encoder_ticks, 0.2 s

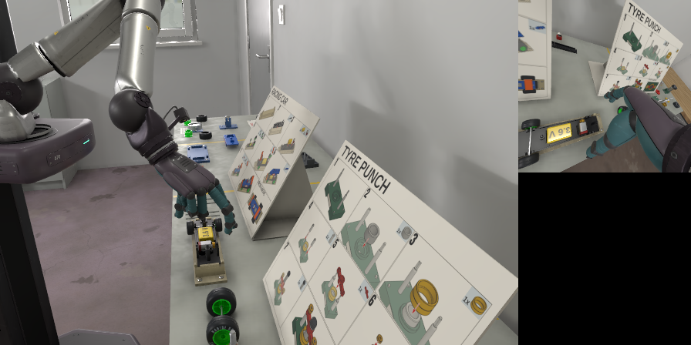R joints -26 58 -64 116 -65 -48 96, 520 -152 111, 3 9 -100, 94 -34 0, 96, tips 15 -12 123, 24 106 124, 6 106 125, -10 40 66, -22 39 59. Torso joints 713. Base. Camera 751 -864 482, -16 92 -35, 99 16 -3
1747,2710,1315,3368,1306,1504,3141,96,15,-12,123,24,106,124,6,106,125,-10,40,66,-22,39,59,713,0,0,2048

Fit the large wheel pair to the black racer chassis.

1818,2718,1341,3323,1317,1555,3275,96,15,-13,123,24,106,124,6,106,125,-10,40,66,-21,40,59,713,0,0,2048
